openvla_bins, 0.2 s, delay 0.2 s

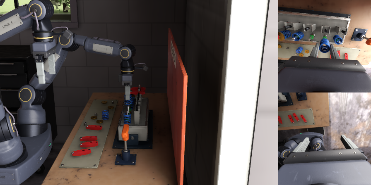R -320 -60 1144, 0 95 31, -4 31 -95, 110. L -56 18 1632, 0 95 32, -4 31 -95, 36. Base. Camera 738, -1 -95 -32

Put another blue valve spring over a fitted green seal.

128 128 128 128 128 128 255 129 133 130 128 128 128 0 128 128 128
